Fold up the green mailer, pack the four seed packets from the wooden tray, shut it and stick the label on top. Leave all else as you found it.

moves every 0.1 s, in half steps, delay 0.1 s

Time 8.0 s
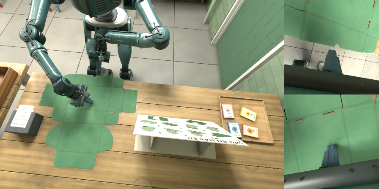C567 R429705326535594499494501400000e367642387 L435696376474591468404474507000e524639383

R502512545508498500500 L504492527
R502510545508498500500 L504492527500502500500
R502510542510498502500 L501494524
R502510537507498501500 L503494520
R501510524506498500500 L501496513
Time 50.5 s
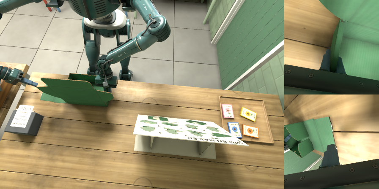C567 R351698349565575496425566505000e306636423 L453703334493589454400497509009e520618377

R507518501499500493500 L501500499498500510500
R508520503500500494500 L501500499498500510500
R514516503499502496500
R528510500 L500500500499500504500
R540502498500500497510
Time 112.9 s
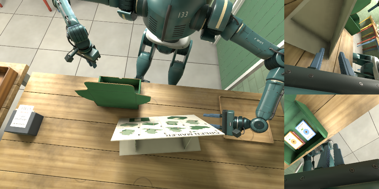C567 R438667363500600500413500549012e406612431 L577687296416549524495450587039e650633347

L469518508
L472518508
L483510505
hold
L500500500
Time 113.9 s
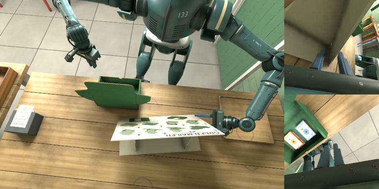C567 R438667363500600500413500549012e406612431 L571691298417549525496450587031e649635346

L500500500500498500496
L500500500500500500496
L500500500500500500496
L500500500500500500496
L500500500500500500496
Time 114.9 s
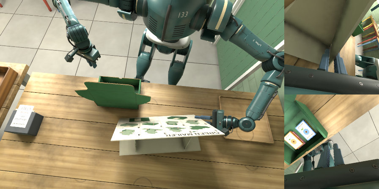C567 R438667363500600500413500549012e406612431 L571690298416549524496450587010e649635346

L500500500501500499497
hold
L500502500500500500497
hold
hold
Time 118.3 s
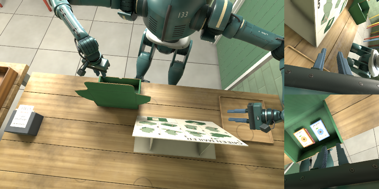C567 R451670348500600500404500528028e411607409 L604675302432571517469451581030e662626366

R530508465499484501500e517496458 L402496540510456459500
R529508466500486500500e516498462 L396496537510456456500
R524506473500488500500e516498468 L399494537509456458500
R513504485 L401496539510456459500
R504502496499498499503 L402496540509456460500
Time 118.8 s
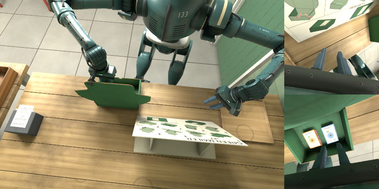C567 R458672340500600500401500516028e415606399 L577673313463593501423468555030e656626354

R500500500499500499500 L401494541509454458500
L405494540509454458500
L425494532506464469500
L452496522503476480500
L479498513503488489500
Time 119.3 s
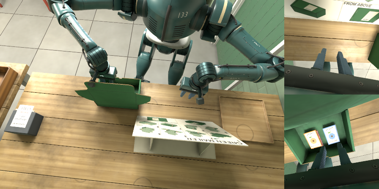C567 R458672340500600500401500516031e415606400 L553672324499600499402499518030e628625328

L493500504
hold
L500500500
hold
B499497501
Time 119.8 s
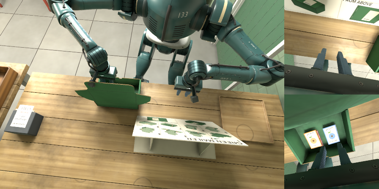C567 R458672340500600500401500516031e415606400 L552672325500600500401500517030e626625327

B497492502
B494486503
B492481504
B491477505
B489473506
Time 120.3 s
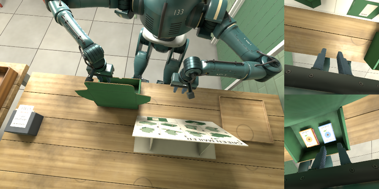C567 R453672344500600500401500514031e409606404 L546672331500600500401500515030e621625334

B488469507
B487467507
B486465508
B486465508
B486465508
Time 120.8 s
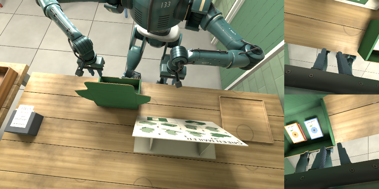C567 R440672355500600500401500511031e394606413 L534672344500600500401500512030e608625349

B487466507
B488469507
B489471507
B490475506
B491479504
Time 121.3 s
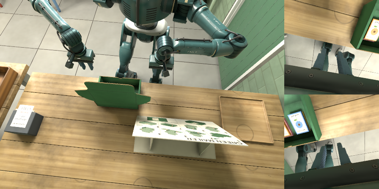C567 R428672364500600500400500509031e380606421 L522672355500600500400500510030e596625363

B493484503
B496489503
B498495502
hold
hold
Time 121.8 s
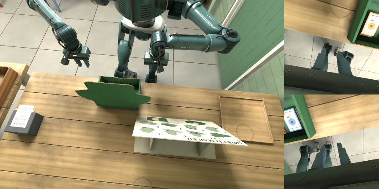C567 R424672367500600500400500508031e376606423 L519672359500600500400500509030e593625367

hold
hold
R489488477493476490500 L507488476496524513500
R481476455487452479500 L513478451490548524500
R476474447485444473500 L516474442488556528500
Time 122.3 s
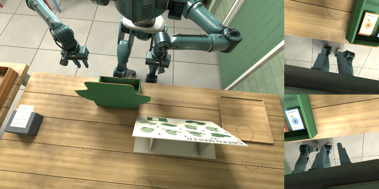C567 R422669362509600496401508490031e375608425 L520669353491600497404492527030e598625370

R476474447485444473500 L516472445488556528500
R476472450485444476500 L516472445488556528500
R479472450485444476500 L515472446487554527500
R481476449482446476500e509516480 L512474446486554528500
R485478448479446476500e514516472 L508476445483556528500
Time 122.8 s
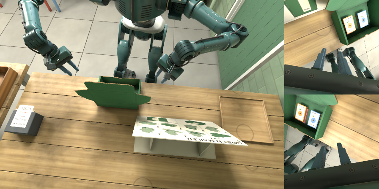C567 R416661348536593493425525439031e375614423 L524661338463593499436475573030e606627377

R492480446476446476500e522518462 L502480445481554527500
R501484443473448476500 L493484445479552527503
R509488441469450477500 L484488443474550528500
R515492441466452477503 L477490442470546529500e479512481
R520496441468456478500 L474494445469544528500
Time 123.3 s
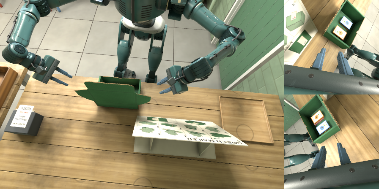C567 R416657332560580493469516406034e383620410 L521657323440580504484484597033e603631375

R525502445469462480500 L471498450471540525500
R532516461478472486500 L468508464479528518500
R537530478486484491500 L469518480486516511500
R543538489493494496500 L469524494493508504500
R542540495 L470528501
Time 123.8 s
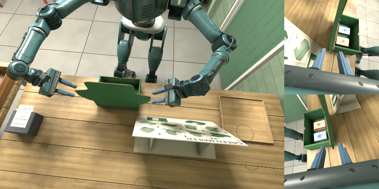C567 R426663322571570495492500400034e394627400 L512660314430571507510500600033e595636369

R525526497 L469532503500500500500
R507508499500500500494 L472530503500500500494
L482518501
R500500500500500500494
L500500500
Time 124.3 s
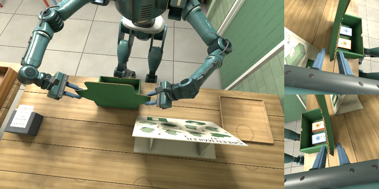C567 R429666322571570495492500400024e395629400 L507666315430571507510500600033e592639368

R500500500500500500494
hold
R500500500500500500494 L500500500500500500494
hold
R499500501500500500497 L500500500500500500494
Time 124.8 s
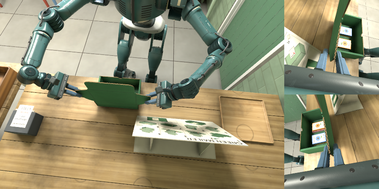C567 R429666322571570495492500400012e395629400 L507666315430571507510500600022e593639368

hold
R500500500500500500497 L500500500500500500494
hold
L500500500500500500497
hold
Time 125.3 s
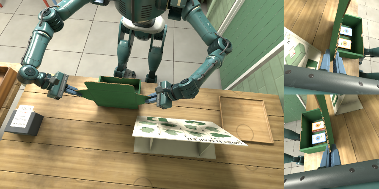C567 R429666322571570494492500400003e394629400 L507666315430571507510500600004e593639368

R500500500501500501497 L500500500500500500497
hold
hold
R500502500499500501504 L500498500500500500504
hold
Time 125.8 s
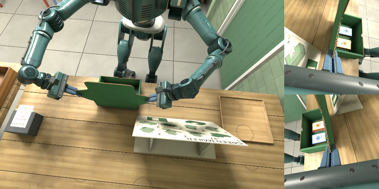C567 R429666322571570495492500400002e394629400 L507666315430571507510500600003e593639368

hold
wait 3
R501502507501520501500e460496531 L500500508500480500500
R503502514500540503500 L500502517500460500500
R504504521499548501500 L497502523500452500500
R508504523500554500500e433488577 L494504523500446500500
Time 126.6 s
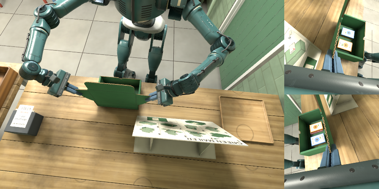C567 R430666325567571477468499405003e382628411 L507666318430571489485501599003e600638373

R511504523500560500500e446474567 L491504525501440499500
R514504523501562501500 L488504525503440500500
R517502520503560500500 L486504522503442500500
R517502517501552499500 L483504520503448500500
R518504516499546499500 L483504517500452500500
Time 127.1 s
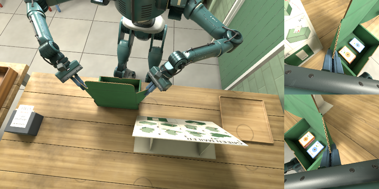C567 R433666330547571447425499434003e372620426 L504666324444570456438501579003e603635376

R520504514499544499500e500486500 L481504515500454500500e464508469
R523504512499546499500e506514489 L480506514500452500500e448510461
R524504510499548499500e510528476 L479504513499450501500e438514457
R527506510497554497500 L476506512496446501500
R530506510493558496500 L474508511494444503500
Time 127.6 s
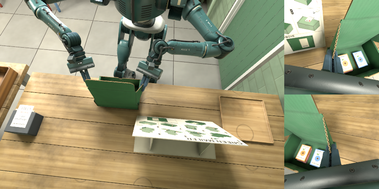C567 R439667334513568427402498481003e375622422 L499666329474567431407501536003e588639365

R527510510487552496500 L477510514487448504500
R522514514479540496500 L480514517480458505500
R517518517472526497500 L487520521472472505500
R511522520467514498500e511544489 L493524521466486505500e465526498
R505524520465504501500e501544504 L498526521465496504500
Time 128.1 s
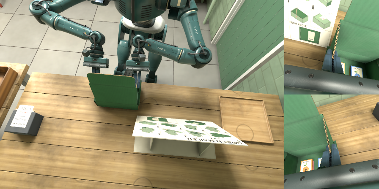C567 R443670338488551415401501515003e381632412 L495669333497551414400498502003e568647360

R504526518466496502500e498546513 L501526521465502501500
R503520514473494504500e497538514 L501522516473506498500
R501514510483496503500e498526510 L501516510483506497500
R501508504493496501500e501510504 L499508504492502497500
hold
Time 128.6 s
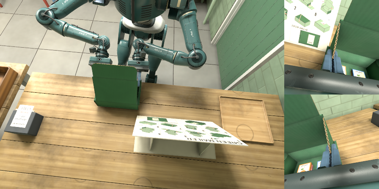C567 R443675342488528405401503513003e381640415 L496674337495528404400497504003e567651361

R503502500500498500500
hold
L499502499
R501502499500498500490 L499502499500502497513
hold
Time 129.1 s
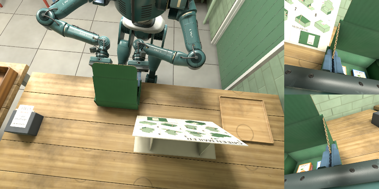C567 R443675342488527405401503513003e381640415 L496675337495528404400497504004e567651361

L499502499
hold
L500498500504500499500
L503474517528502497500
L507444538554504495500
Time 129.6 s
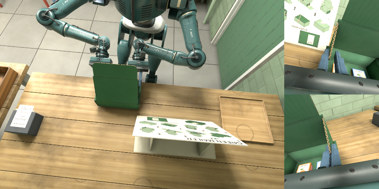C567 R444675342489527404401503512002e381640415 L496671340494542409400498506016e568650361

L512434544561506494500e507462490
L518438538558506494500e509450489
L532438524554506492500e531426492
L548440506551506489506e552406502
L547440482547514485500e564398511
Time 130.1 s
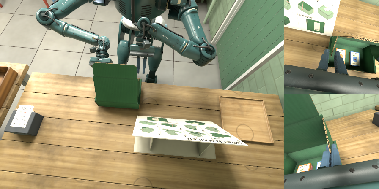C567 R444675342489527404401503512002e381640415 L503655347494579438401502512016e575633359

L530438459543528481513e547402516
L510442448540542478500e517414511
L495448446534550478520e489432503
L481458452529558478500e465456493
L465470459526566480521e451460490
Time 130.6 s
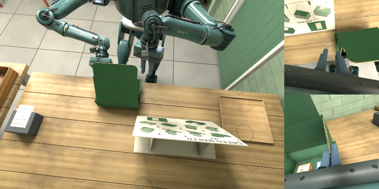C567 R444675342489527404401503512002e381640415 L505640334495596472416512553031e577612361

L458476463523570483500e438466488
L457476464521572485512e432466491
L447484471520572486500e415468491
L431490481516568487508e404480493
L415500493511566492500e395490496
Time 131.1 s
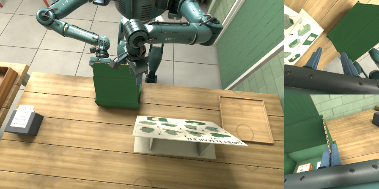C567 R444675342489527404401503512002e381640415 L490635326499600495469505595059e556603359

L404510505510560496503
L402524515507548499500
L411536523501534499500
L440536533499520501500
L478532541
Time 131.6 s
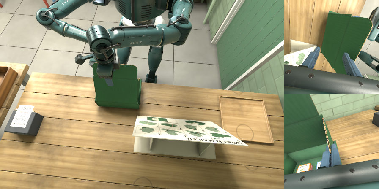C567 R444675342489527404401503512002e381640415 L467641332500600500509500600062e533606360

L500530540496500501500
L502534537492500500500e530506493
L503544531486500500500e530508493
L503552523482500501493
L501556510477500503500
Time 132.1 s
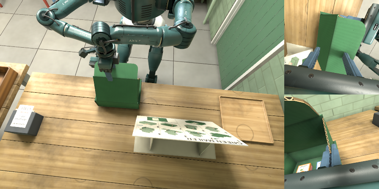C567 R444675342489526404401503512002e381641416 L467651341499599490510510599062e541609358

L501558499473500501500
L500544494479498501500
L500524497
L501510499497500500500
hold
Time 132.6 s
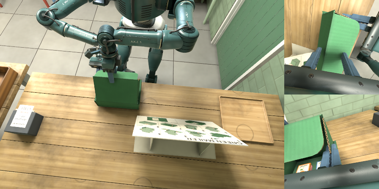C567 R444675342489527404401502512002e381641415 L467659341498597476509524597055e543612357

hold
R500500500503500500512
hold
hold
hold
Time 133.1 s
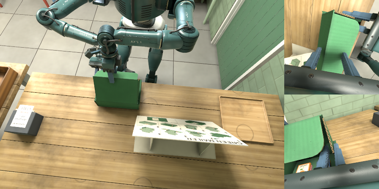C567 R444675342489528405401502513015e381640415 L467659341498597476509524597055e543612357

R503498509
R502488540499496501500
R497478565503492506500
R478480558520488512500e464456543
R459486532537486520500
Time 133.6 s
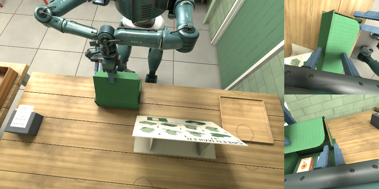C567 R441671353493537407400495505014e375636422 L467659341498597476509524597055e543612357

R443494508548480529500
R436498492555474533505
R444500480553464537500
R456504473548452540511
R466508466541442539500e513436493
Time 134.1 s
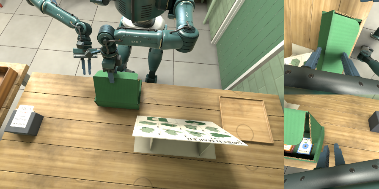C567 R427671350500571430410470469014e369616433 L467659341498597476509524597055e543612357

R476512464535436539517
R478512463532434539500
R478514463532434539507
R479516462532432539500
R482516459531428537507
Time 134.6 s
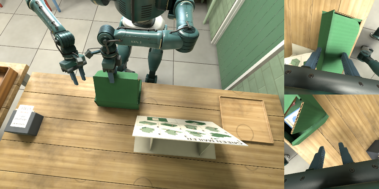C567 R421674340506591459460465415038e377606422 L467659341498597476509524597055e543612357

R492518455527422533500
R502522451524418527508
R515524444518416519500e559524431
R527526439515414510508e569532430
R535528441513414507500e577542430
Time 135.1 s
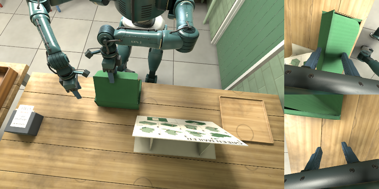C567 R423680325507599485540483410061e393612402 L467659341498597476509524597055e543612357

R537530444510420504500e585548436
R544528451508426503505e595546443
R560530461507434501500e602546453
R575530471503446503500e601538463
R589532485499458501500e581528477
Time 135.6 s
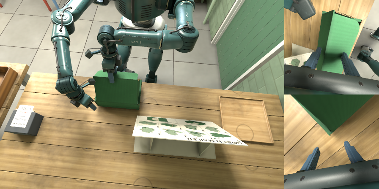C567 R438688313511599499588490453066e420625387 L467659341498597476509524597055e543612357

R595532494497468500504e567522485 L501508501499500499503
R591530498496472501500e561518488 L501516507497500500500
R574524504496478501500 L503524511496500501500
R542512512497488500500 L503526511493500501500
R515506519 L501528510493500499500
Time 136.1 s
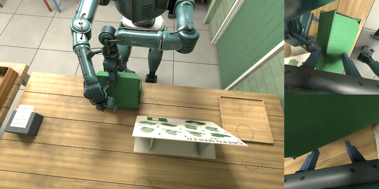C567 R460695314510599499596490475070e431628385 L467664344497596473509528596058e544613357

R503500517 L501530504493500499500
R503500514 L500534500493498501503
L501536496493498501500
L501538496492500500500
L501536496492500500500
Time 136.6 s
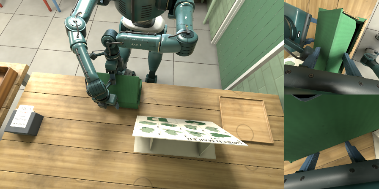C567 R460695316510599499596490475070e427627385 L467671345497594467509533594062e544617356

L501534499490500501497e494506500
L501534501490500501500
L503530506492500500496
L501528507492498500497
L501524507493498501495
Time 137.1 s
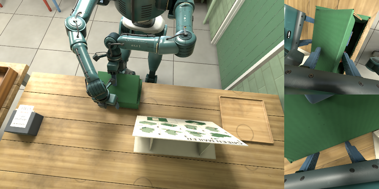C567 R460695317510599499596490475070e427627385 L467678346496590457509543590059e543618356

L501518507494500500500
L501512510500500500497
L501510513508500500509
L501506516518500499510
L503504517530500496500
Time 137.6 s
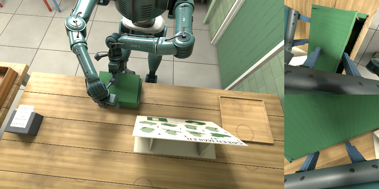C567 R460695317510599499596490475070e427627385 L468681350497593463509537592070e543620356

L501504513535498496509
L501508513537498498500
L501516513535500499500
L503520509531500497500
L501524504525500497500
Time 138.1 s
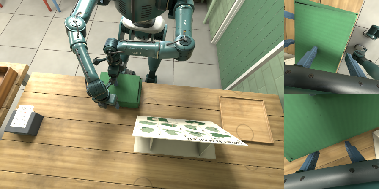C567 R460695317510599499596490475070e427627385 L468683352499600490510510599075e544625356

L500524503516500499500
L501522501510500499500
L501518501507500499500
L500512500
hold
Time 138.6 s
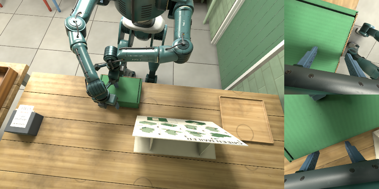C567 R460695317510599499596490475070e427627385 L468687353500600499510501600075e543628356

hold
R465478490501506501500 L504462499503494500493e506474497
R428456481501512501500 L513424496503484503478
R411444492501520501500 L533428490503456506500
R409444510503528503500e436460518 L552454485504428507475
